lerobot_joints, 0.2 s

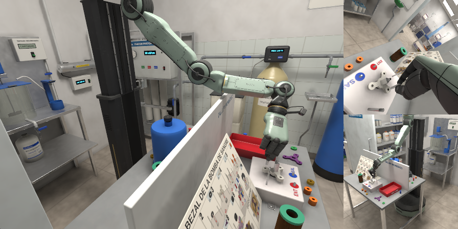R joints -7 40 44 -37 -94 86, 688 -48 149, -21 -3 -98, 13 -99 0, 0, tips 20 46 148, 22 68 150, 8 54 76, -14 51 67. Torso joints 824. Base. Camera 633 -714 576, -46 80 -38, 88 48 -5
{"j1.pos": -7.1, "j2.pos": 39.8, "j3.pos": 44.2, "j4.pos": -37.3, "j5.pos": -94.4, "j6.pos": 86.0, "grip.pos": 0, "thumb_x.pos": 20.3, "thumb_y.pos": 46.5, "thumb_z.pos": 147.9, "index_x.pos": 22.0, "index_y.pos": 67.9, "index_z.pos": 149.7, "middle_x.pos": 8.2, "middle_y.pos": 53.7, "middle_z.pos": 75.7, "ring_x.pos": -13.6, "ring_y.pos": 51.3, "ring_z.pos": 67.3, "t1.pos": 824.3, "forward.pos": 0.0, "left.pos": 0.0, "turn_left.pos": 0.0}

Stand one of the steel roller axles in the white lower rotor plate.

{"j1.pos": -7.3, "j2.pos": 40.0, "j3.pos": 41.9, "j4.pos": -37.2, "j5.pos": -92.6, "j6.pos": 88.9, "grip.pos": 0, "thumb_x.pos": 22.5, "thumb_y.pos": 57.5, "thumb_z.pos": 144.0, "index_x.pos": 23.4, "index_y.pos": 57.4, "index_z.pos": 146.5, "middle_x.pos": 8.2, "middle_y.pos": 53.7, "middle_z.pos": 75.6, "ring_x.pos": -13.6, "ring_y.pos": 51.3, "ring_z.pos": 67.2, "t1.pos": 824.3, "forward.pos": 0.0, "left.pos": 0.0, "turn_left.pos": 0.0}
